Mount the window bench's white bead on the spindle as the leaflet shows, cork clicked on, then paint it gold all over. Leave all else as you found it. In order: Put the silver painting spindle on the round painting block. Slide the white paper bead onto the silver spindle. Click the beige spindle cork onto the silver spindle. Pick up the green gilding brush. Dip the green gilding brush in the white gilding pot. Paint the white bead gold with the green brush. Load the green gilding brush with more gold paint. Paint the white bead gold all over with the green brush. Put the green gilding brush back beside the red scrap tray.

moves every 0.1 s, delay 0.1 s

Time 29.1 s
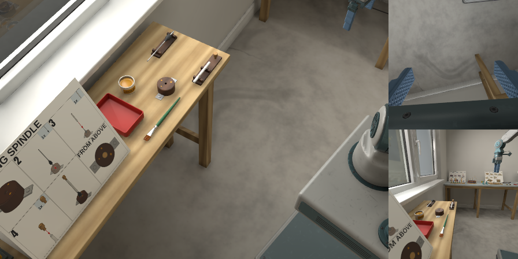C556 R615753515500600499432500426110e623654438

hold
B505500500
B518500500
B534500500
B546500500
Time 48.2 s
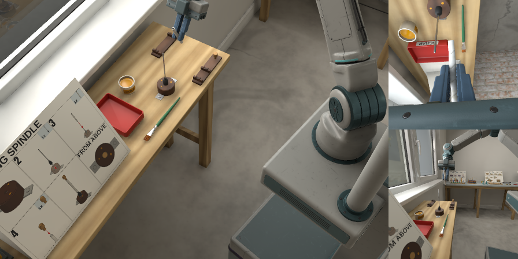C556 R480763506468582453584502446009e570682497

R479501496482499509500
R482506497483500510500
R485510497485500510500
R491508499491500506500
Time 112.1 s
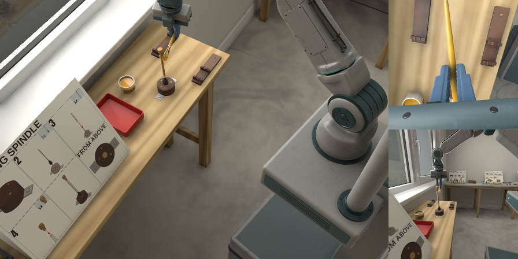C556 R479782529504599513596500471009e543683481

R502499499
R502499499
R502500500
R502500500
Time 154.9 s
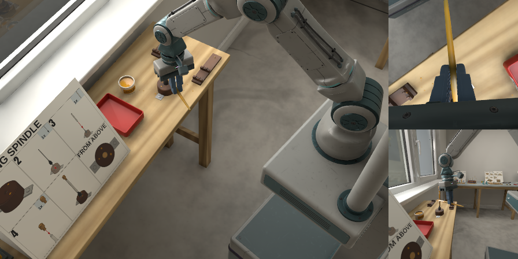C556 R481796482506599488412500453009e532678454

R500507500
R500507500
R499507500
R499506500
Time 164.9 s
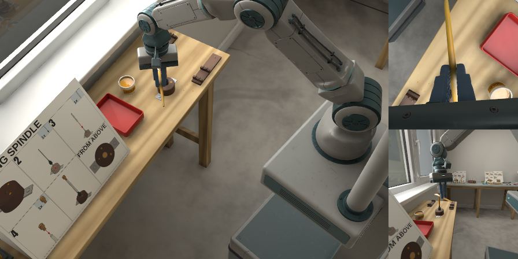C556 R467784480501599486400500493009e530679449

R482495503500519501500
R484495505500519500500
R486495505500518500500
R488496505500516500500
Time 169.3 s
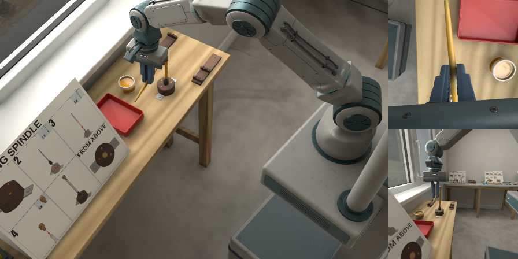C556 R460784482495599487408500539009e526682447

R500507501
R500507500
R500506500
R500506500
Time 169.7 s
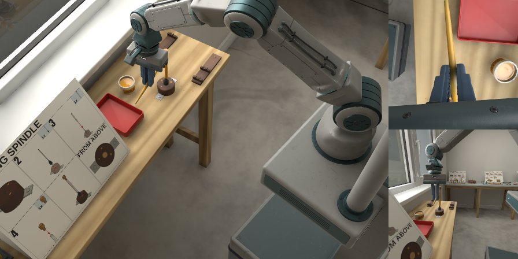C556 R459787482495599487408500540009e525684447

R500506501
R500507501
R500507500
R500507500
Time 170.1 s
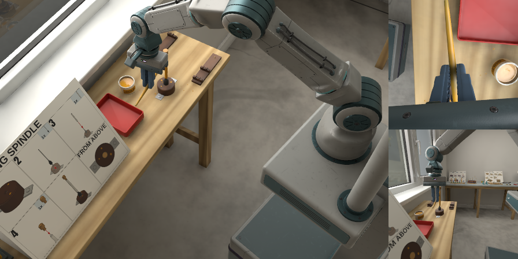C556 R459790482495599487408500540009e524685448

R500507500
R500507500
R500506500
R500506500
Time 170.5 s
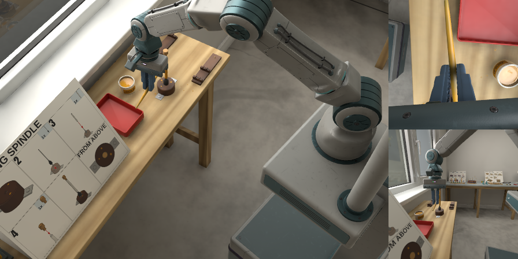C556 R459793482495599487408500539009e523686448

R500506500
R499507500
R499507500
R500507501
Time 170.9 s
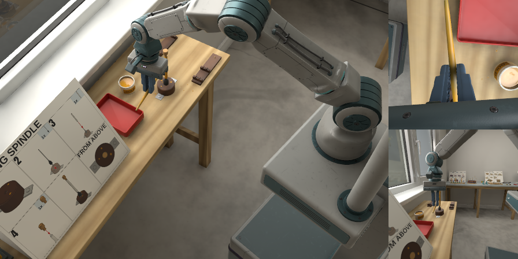C556 R459796482495599487408500540009e522688449

R500506500
R500506500
R500506500
R500506500
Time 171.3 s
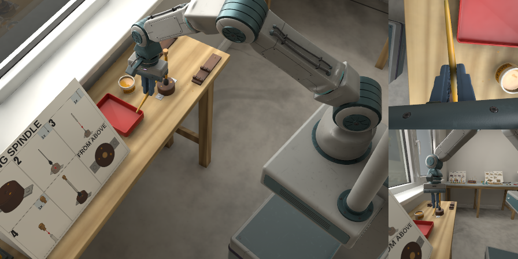C556 R459799483495599487408500540009e521689449

R500507500
R500507500
R499507501
R500505501
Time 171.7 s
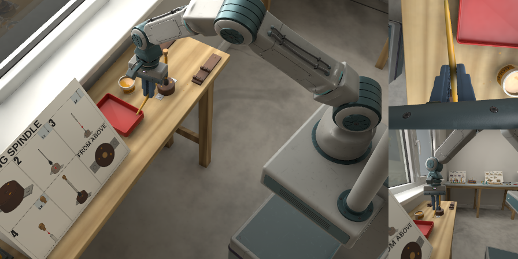C556 R459802483495599487408500540009e520691450

R500503500
hold
hold
hold
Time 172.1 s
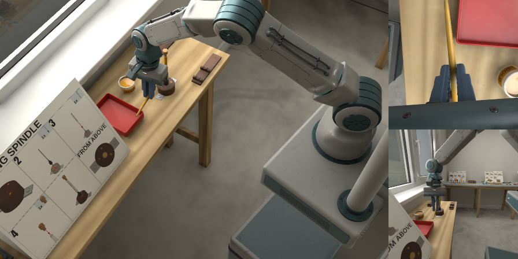C556 R459803483495599487408500540009e520692450

hold
R500502500
R500504500
R500505500
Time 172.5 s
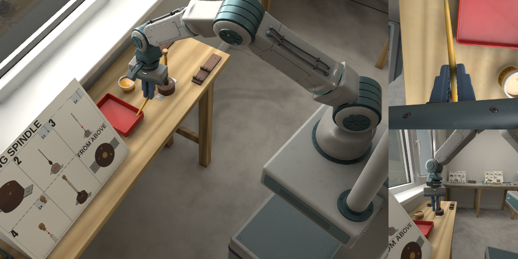C556 R459804483495599487408500540009e519692450

R500505501
R500505501
R500504500
R500501500
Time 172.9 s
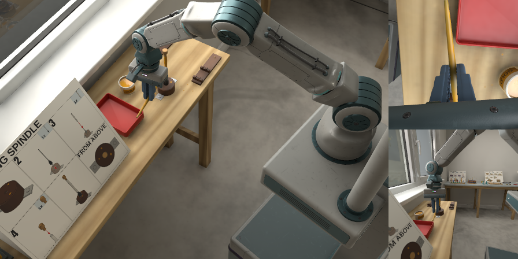C556 R459806483495599487408500540009e519693451

R500498500
R500496500
R500496500
R501499500
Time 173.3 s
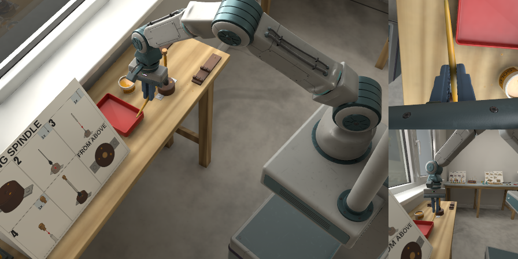C556 R459805483495599487408500540009e519693451

R500502500
R500504500
R500503500
R500502500
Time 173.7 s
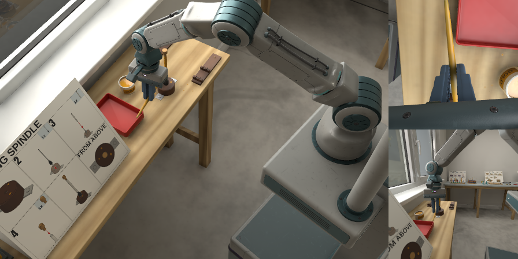C556 R459806483495599487408500540009e519693451

hold
R499500501
hold
R499499501
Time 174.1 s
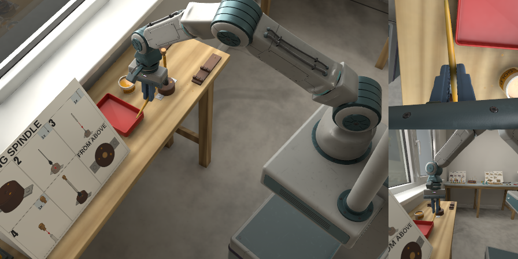C556 R458806483495599487408500540009e518694451

R498499500
R498500501
R497500502500501500500
R490496507500507500500
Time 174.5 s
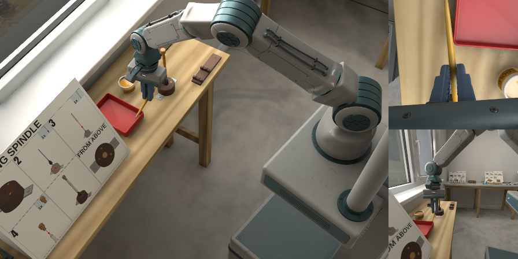C556 R457806483495599487408500540009e518694451

R483491513500514500500
R480487517501517500500
R480484520501517500500
R483479523501517500500
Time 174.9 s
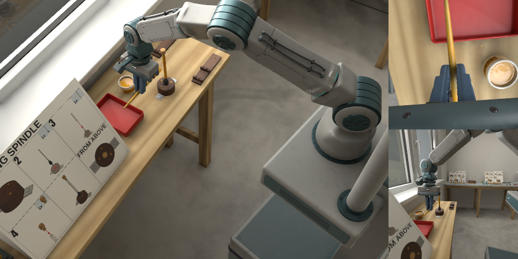C556 R449801490492599489420500560009e516698452

R485475525500518500500
R488471526500518500500
R491471527500517500500
R494470527500517500500
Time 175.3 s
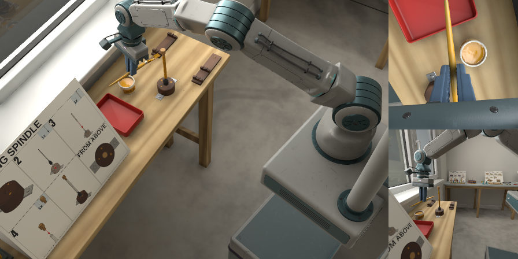C556 R444789501490599492438500578009e515701455

R497470527501518500500
R500470526501518500500
R502471525500517499500
R505473524500517499500
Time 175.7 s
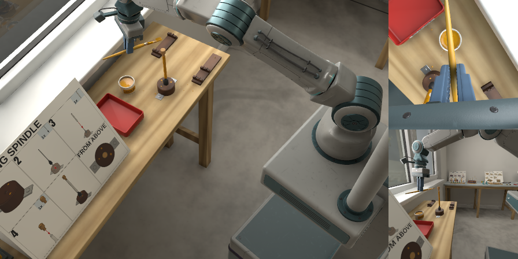C556 R444776512489599495461500592009e517701460

R508476522500517500500
R509478519500517500500
R510480516500516499500
R506488510500510499500
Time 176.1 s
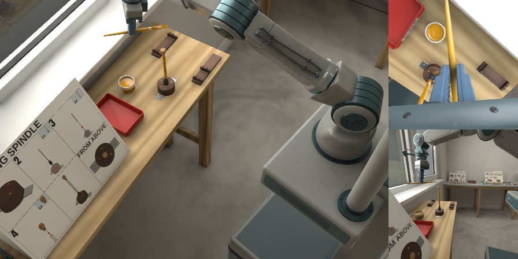C556 R447767521489599498485500599009e519700463

R502496503
hold
hold
R497511491500500501500e496500489
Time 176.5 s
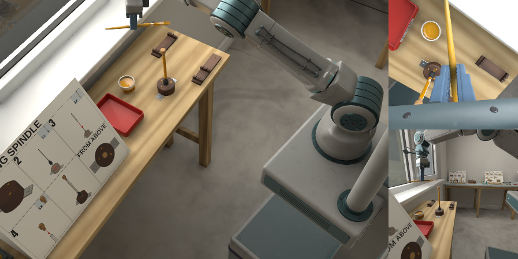C556 R448766522489599498488500599009e519700464

R495522481
R493530472500500501500
R494530469500500502500
R497524474500500502500
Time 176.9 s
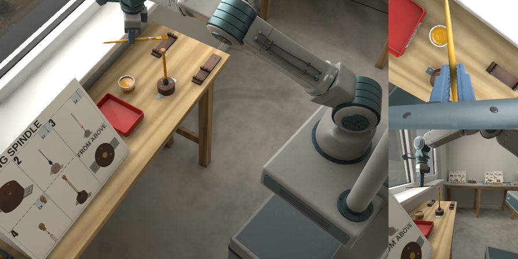C556 R445777511487599498488500599009e516699455

R498514481
R499506490500500501500
R499501496
R500499498
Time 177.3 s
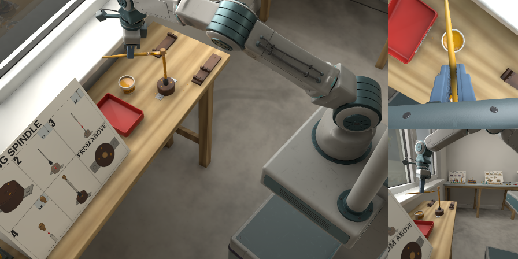C556 R445781506486599499488500599009e516697451

R500500497
R501500497
R501500497
R501500498
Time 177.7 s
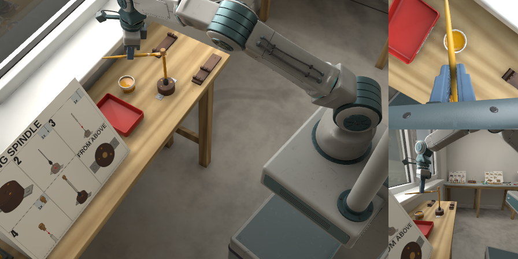C556 R445781505486599498488500599009e516697450

R500501497
R500502497
R500502497
R500503498
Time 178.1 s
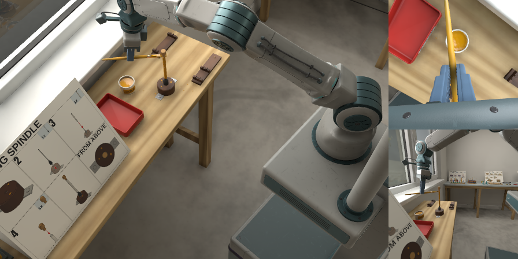C556 R445782504486599498488500599009e516696449

R501503498
R501501499
R500497499
R500496500
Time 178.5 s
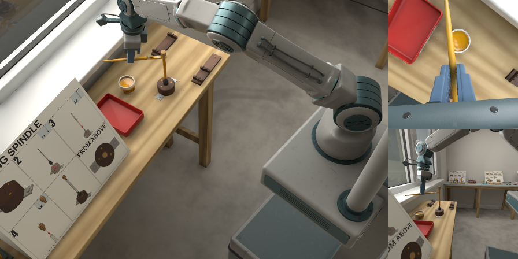C556 R445782503486599498488500599009e516696449

R500496500
R501496500
hold
R500500500
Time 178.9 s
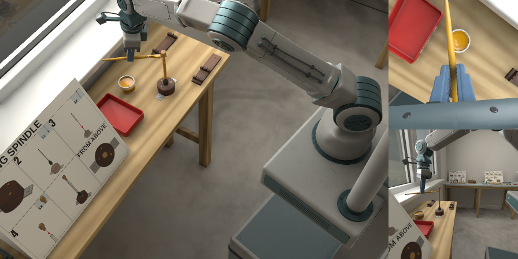C556 R445781503486599498488500599009e517696449

R500502500
R500504500
R500505501
R500506501
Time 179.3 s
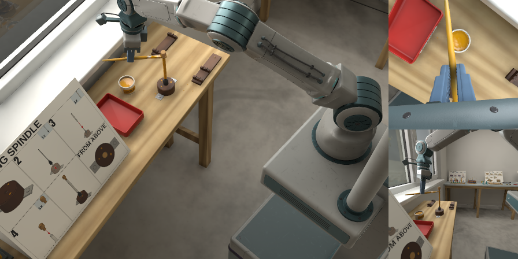C556 R445782503486599498488500599009e516696449

R500507500
R500507500
R500507500
R500507501
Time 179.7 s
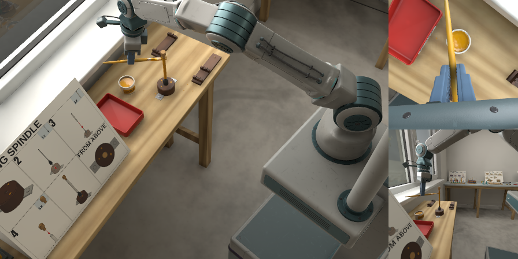C556 R445785503486599498488500599009e516698449

R500506500
R500506500
R500506500
R500507500
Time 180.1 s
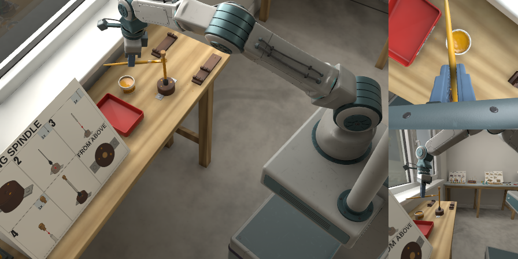C556 R445788503486599498488500599009e515699450

R500507500
R500507500
R500506501
R500506501
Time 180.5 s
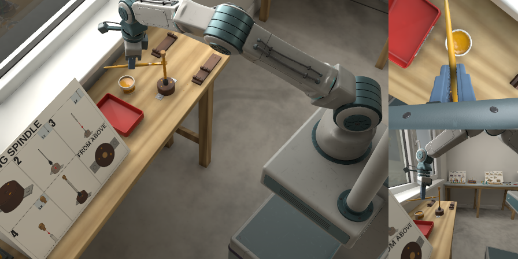C556 R445791504486599498488500599009e514700450

R500506501
R500507500
R500507500
R501506500
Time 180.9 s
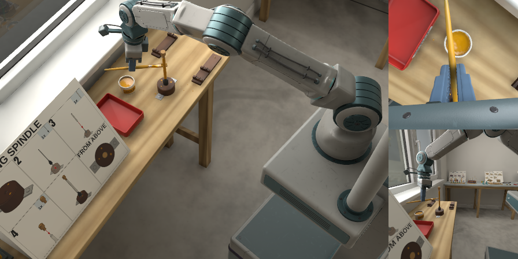C556 R445794504486599498488500599009e514701451

R501506501
R500507501
R500507500
R500507500
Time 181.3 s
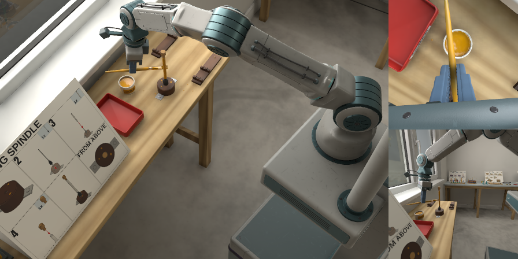C556 R445797504486599498488500599009e513703451

R500506500
R500506500
R500506500
R500507501
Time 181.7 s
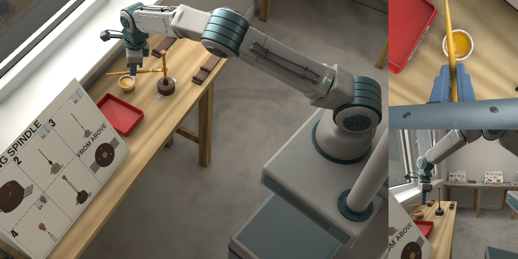C556 R445799504486599499488500599009e513704451

R500507501
R500507500
R500506500
hold
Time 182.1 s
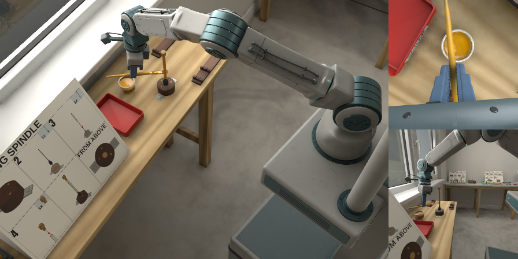C556 R445802504486599498488500599009e512706452

hold
hold
hold
hold
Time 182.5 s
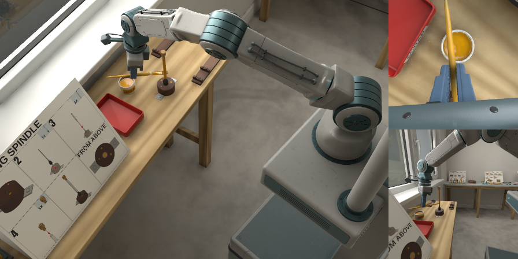C556 R445803504486599498488500599009e512706452

R500498500
R500495500
R501494500
R501495500
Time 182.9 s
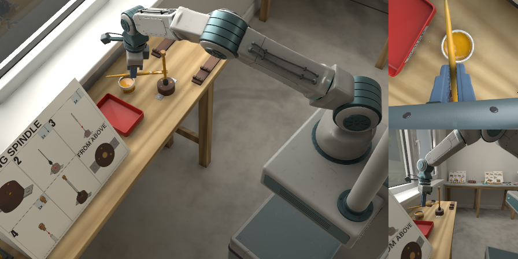C556 R445801504486599498488500599009e512705452

R500499500
R500503500
R500506500
R500506501
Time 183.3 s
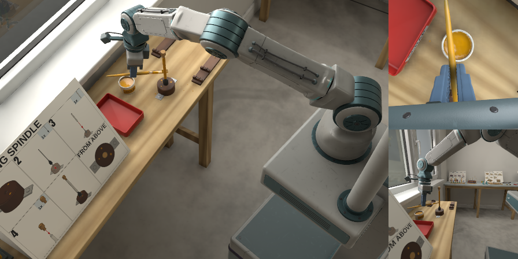C556 R445802504486599498488500599009e512705452

R500505501
R500505500
R500505500
R500505500
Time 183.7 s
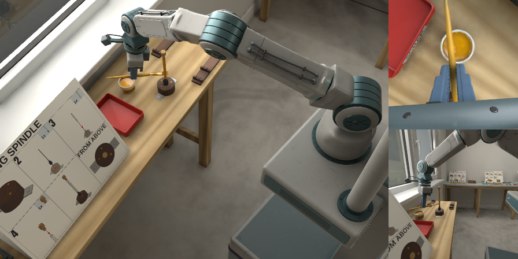C556 R445804504486599498488500599009e512707452

R500505500
R500504500
R500501500
R500498500
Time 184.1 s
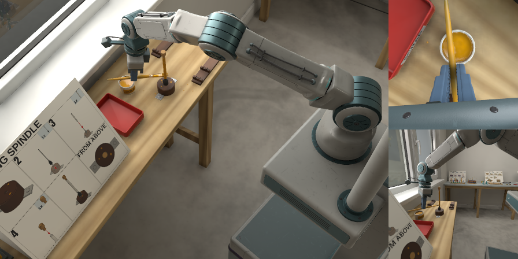C556 R445806504486599498488500599009e511708453

R501496500
R501496500
R500499500
R500502500
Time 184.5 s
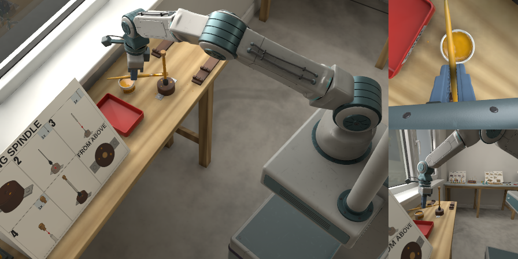C556 R445805504486599498488500599009e512707452

R500504500
R500503501
R500502501
hold
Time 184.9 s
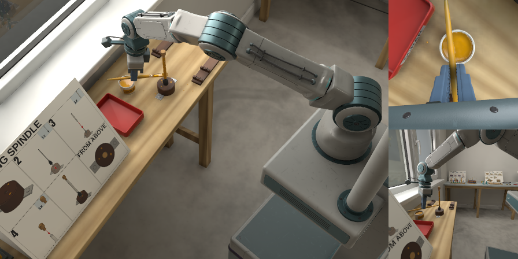C556 R445806505486599498488500599009e511708453

R500500501
hold
R500500501
R500500501
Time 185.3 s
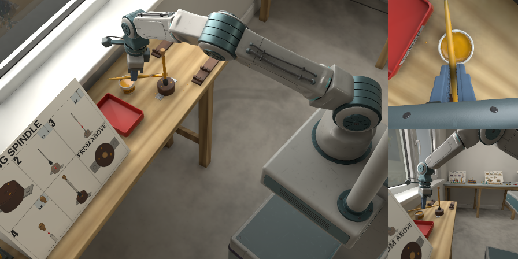C556 R445806505486599498488500599009e511708453

R500499502
R500497503
R500488504
R500476506
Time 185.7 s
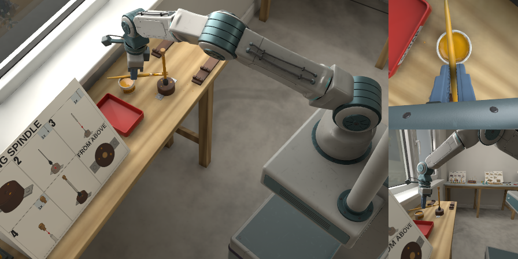C556 R445804506486599498488500599009e512707454

R500465509500501500500
R500460513500503500500
R503460519500506499500
R506462524500508499500
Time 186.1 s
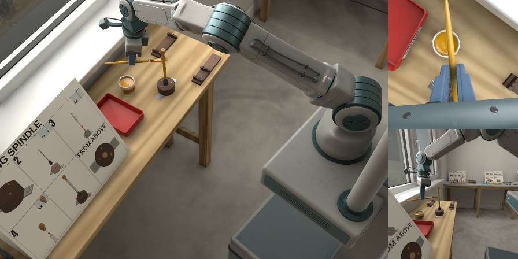C556 R445788512486599499493500600009e515702455

R511465529499512499500
R515468532499514499500
R519472533500516499500
R522476530500516499500
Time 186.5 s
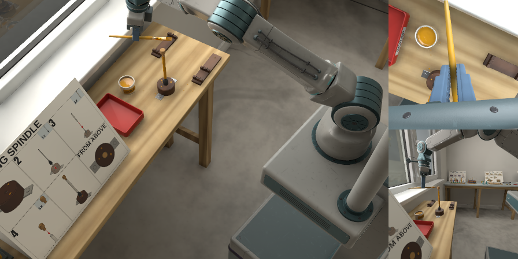C556 R451774525488599501513500599009e518700461

R523482525500515499500
R524487522500514499500
R528488520500515499500e506491500
R530489517500515499500
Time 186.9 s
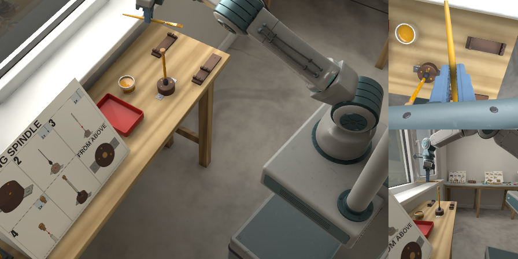C556 R462767535489599504534500594009e521696464

R519493510500510499500
hold
R500500501
hold
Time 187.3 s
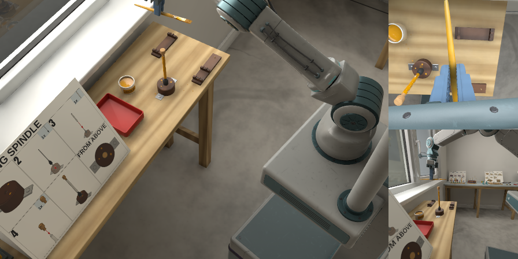C556 R466766537491599505543500590009e522694463

hold
hold
R492501496500495500500
R485503493500489501500
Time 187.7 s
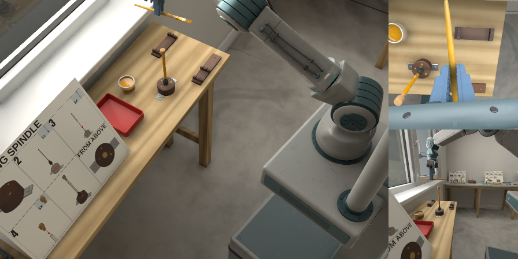C556 R466766537490599504540500592009e522695464

R479504489500484501500
R477505486500482501500
R477506484500481500500
R478507482500481500500
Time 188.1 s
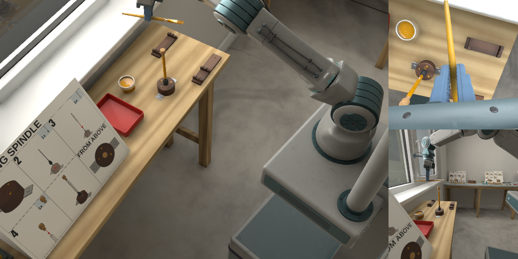C556 R456768531489599502515500599009e520699464

R480509480500481501500
R482511477500481501500
R485512475500481501500
R487513475500481501500
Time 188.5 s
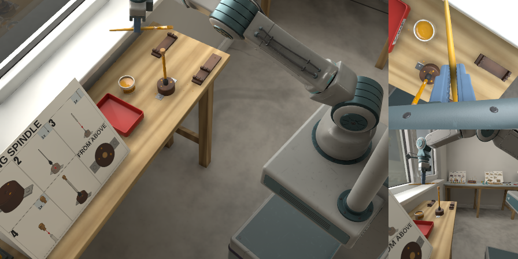C556 R448773522488599498487500599009e518701462

R490514474500481501500
R493516473500481500500
R495518472500481500500
R498519473500482500500
